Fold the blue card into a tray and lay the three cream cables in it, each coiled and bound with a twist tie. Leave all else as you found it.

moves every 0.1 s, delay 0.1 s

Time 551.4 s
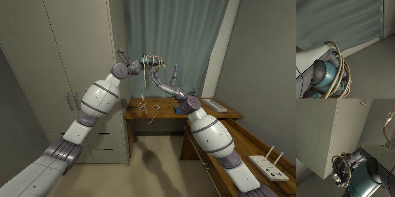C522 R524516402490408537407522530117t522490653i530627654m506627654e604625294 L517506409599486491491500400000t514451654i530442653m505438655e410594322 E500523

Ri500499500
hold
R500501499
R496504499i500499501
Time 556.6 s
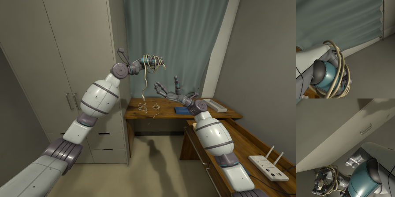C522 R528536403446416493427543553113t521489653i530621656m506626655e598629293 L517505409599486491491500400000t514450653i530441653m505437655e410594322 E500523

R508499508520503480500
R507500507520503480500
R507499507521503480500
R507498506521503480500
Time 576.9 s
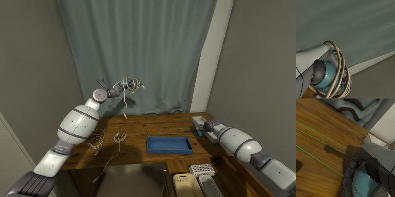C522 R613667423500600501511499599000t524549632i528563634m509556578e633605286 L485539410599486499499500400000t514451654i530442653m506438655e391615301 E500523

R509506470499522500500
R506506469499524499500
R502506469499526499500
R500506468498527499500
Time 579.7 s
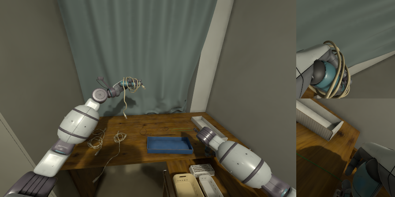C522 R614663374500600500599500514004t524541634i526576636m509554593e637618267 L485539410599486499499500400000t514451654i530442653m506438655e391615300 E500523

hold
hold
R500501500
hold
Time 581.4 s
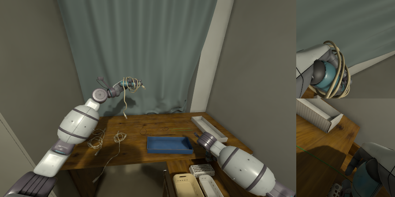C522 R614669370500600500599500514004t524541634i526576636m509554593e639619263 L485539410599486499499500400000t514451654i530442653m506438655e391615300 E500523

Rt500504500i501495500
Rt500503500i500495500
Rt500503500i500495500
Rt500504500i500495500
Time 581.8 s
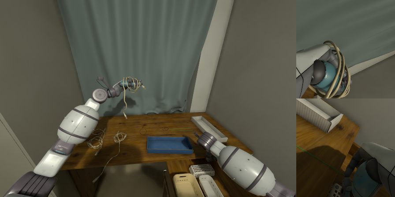C522 R614669370500600500599500514000t524547634i527570636m509554593e638619263 L485539410599486499499500400000t514451654i530442653m506438655e391615300 E500523

Rt500504500i501495499
Rt500505499i501495498
Rt500505499i501495498
Rt500505499
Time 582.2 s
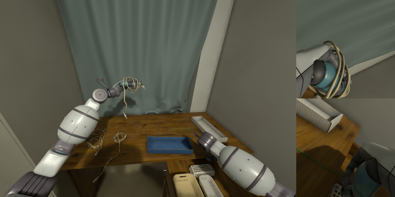C522 R614669370500600500599500514000t524550634i528565636m509554593e638619263 L485539410599486499499500400000t514451654i530442653m506438655e391615300 E500523

Rt500502498i500498498
Rt501505497i501495497m500500497
Rt502508495i502492495m500499496
hold
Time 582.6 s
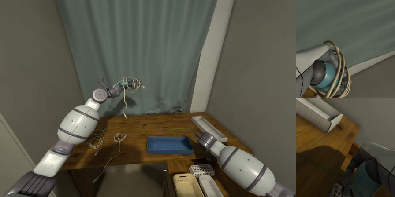C522 R614669370500600500599500514000t524551634i528565636m509554591e638619263 L485539410599486499499500400000t514451654i530442653m506438655e391615300 E500523

Rm500500496
Rt501508496m500500496
Rm500500496
Rm500500496
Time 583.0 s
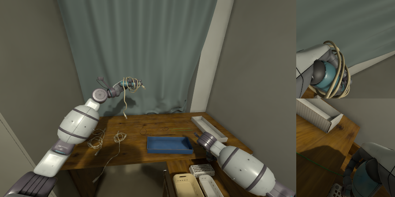C522 R614669370500600500599500514000t524551634i529565635m509554587e638619263 L485539410599486499499500400000t514451654i530442653m506438655e391615300 E500523

Rm500500496
Rm500500496
R500499500m500500496
R500494500m500501497
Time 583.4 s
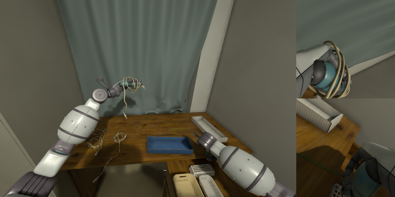C522 R614669370500600500599500514000t524551634i529565635m509554581e638619263 L485539410599486499499500400000t514451654i530442653m506438655e391615300 E500523

R500487500
R500481500m500502499
R500476500
R500470500
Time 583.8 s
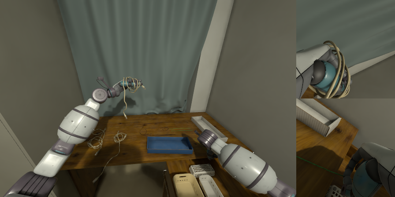C522 R614663370500600500599500514000t524551634i529565635m509555579e639617263 L485539410599486499499500400000t514451654i530442653m506438655e391615300 E500523

R500464500
R500460500e510478509
R500458501e520459513
R500457501e525445515
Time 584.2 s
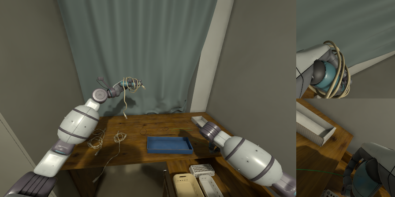C522 R614648370500600500599500514000t524551634i529565635m509556579e642612266 L485539410599486499499500400000t514451654i530442653m506438655e391616300 E500523

R501461500e522447512
R501475499e513466507
hold
R500501500
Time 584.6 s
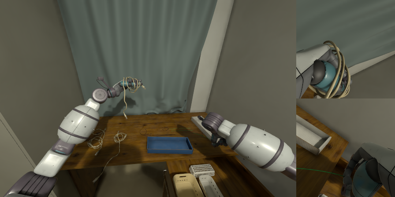C522 R614635370501600500599499514000t524551634i529565635m509556579e650593271 L485539410599486499499500400000t514451654i530442653m506438655e391615300 E500523

hold
hold
hold
hold
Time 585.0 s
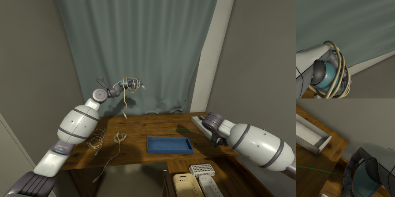C522 R614635370500600500599500514000t524551634i529565635m509556579e650593271 L485539410599486499499500400000t514451654i530442653m506438655e391615300 E500523

hold
hold
hold
hold
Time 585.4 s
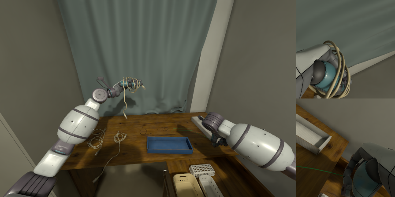C522 R614635370500600500599500514000t524551634i529565635m509556579e650593271 L485539410599486499499500400000t514451654i530442653m506438655e391615300 E500523

hold
hold
R493476504501492501500 L498503498500500498500
R486453510502485501500 L497506496500500496500
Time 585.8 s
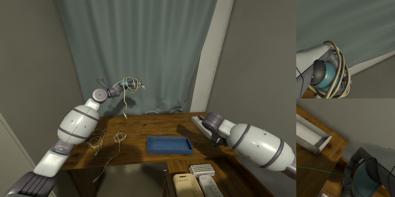C522 R614635370500600500599500515000t524551634i529565635m509556579e650593271 L485539410599486499499500400000t514451654i530442653m506438655e391615300 E500523

R482440512503481501500e504477508 L495508494500500495500t509480494i499507497m501506497
R482443511502481501500e503478508 L495509494500500495500t509481495m501505498
R483442512502481502500e502479509 L496508495500500494500
R482443513503482502500e500481510 L497507496500500494500m500505497
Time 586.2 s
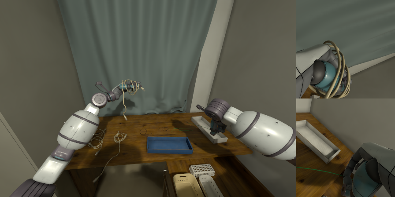C522 R608614374499600503593500538000t524551634i529565635m509556579e651585274 L483542409598479499499500400000t514451654i530442653m506438655e392620297 E500523

R482444513503482502500e499482511 L497509496499500495500
R481444513503482502500e497482513 L497507496500500495500
R479446512502482502500e495484515 L497506496500500496500i499507497
R477448512502482502500e493485517 L497505497500500496500
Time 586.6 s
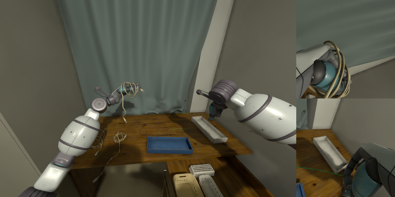C522 R598587381495600506577501563000t524551634i529565635m509556579e651577279 L482545407596471500500500400000t514451654i530442653m505438655e394626293 E500523

R475450512502483503500e491485519 L498504497500500497500
R473452512502483503500 L499505498500501497500
R471453512502484503500e487484522 L498502498
R468454512502484503500e489474520 L499501499500500498500
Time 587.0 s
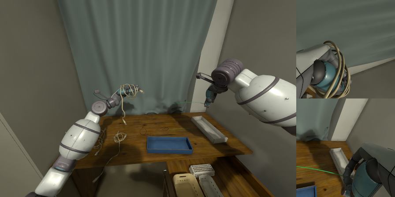C522 R587566386490599506559501581000t524551634i529565635m509556579e647571287 L481547405594467499499500400000t514451654i530442653m505438655e396630291 E500523

R466456512502484503500e488473520 L499501499
R466458511502485503500e484479522
R467464511502486503500e481486523
R468467510502487503500e480487522
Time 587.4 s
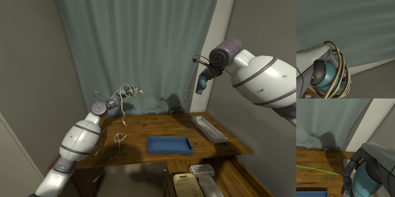C522 R573548390485599505539501592000t524551634i529565635m509556579e640561297 L480547405594465499499500400000t514451654i530442653m505438655e397631290 E500523

R470472509501489503500
R472475507501491502500
R475481505501493502500
R477485504501494502500
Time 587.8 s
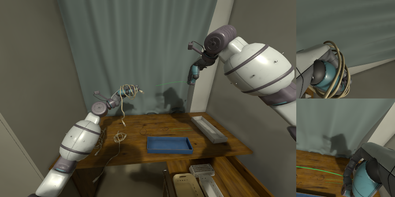C522 R561537394481598504525501597000t524551634i529565635m509556579e632556305 L480547405594465499499500400000t514451654i530442653m505438655e397631290 E500523

R480490503501495501500
R481494501
R484499500501498501500
R485502499
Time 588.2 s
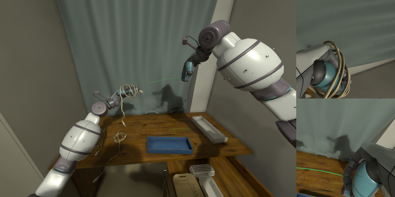C522 R552533395480598504519500598000t524551634i529565635m509556579e626554310 L480547405594465499499500400000t514451654i530442653m505438655e397631290 E500523

R486504499500500500500
R486503499
R486503499
R486504499
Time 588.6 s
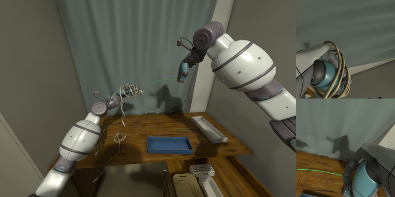C522 R546534394480598504519500598000t524551634i529565635m509556579e623554313 L480547405594465499499500400000t514451654i530442653m505438655e397631290 E500523

R491503499
hold
hold
hold
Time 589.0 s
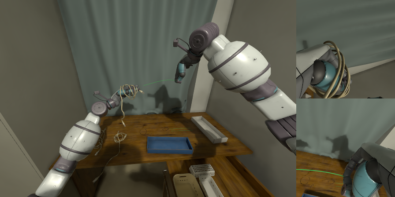C522 R543535394480598504519500598000t524551634i529565635m509556579e622555314 L480547405594465499499500400000t514451654i530442653m505438655e397631290 E500523

hold
hold
hold
hold
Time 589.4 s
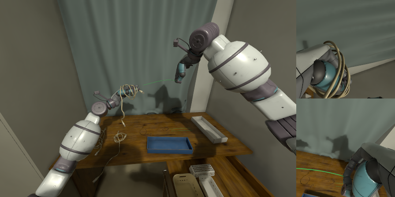C522 R543535394480598504519500598000t524551634i529565635m509556579e622555314 L480547405594465499499500400000t514451654i530442653m505438655e397631290 E500523

hold
hold
hold
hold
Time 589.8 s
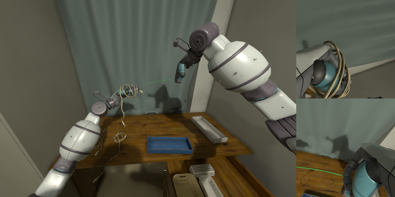C522 R543535394480598504519500598000t524551634i529565635m509556579e622555314 L480547405594465499499500400000t514451654i530442653m505438655e397631290 E500523

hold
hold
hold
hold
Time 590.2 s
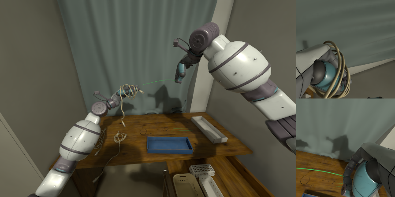C522 R543535394480598504519500598000t524551634i529565635m509556579e622555314 L480547405594465499499500400000t514451654i530442653m505438655e397631290 E500523

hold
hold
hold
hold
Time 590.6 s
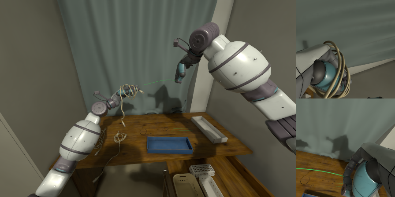C522 R543535394480598504519500598000t524551634i529565635m509556579e622555314 L480547405594465499499500400000t514451654i530442653m505438655e397631290 E500523

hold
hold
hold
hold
